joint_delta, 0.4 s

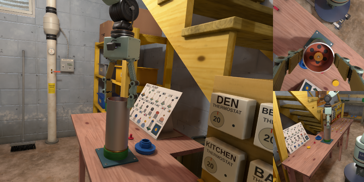R joints 74 10 124 0 46 163, 176 -506 241, 0 0 -100, 84 54 0, 103. Torso joints 14. Camera -472 -287 386, 90 -41 -15, -40 -91 7

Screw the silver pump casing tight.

R499500499499501141505
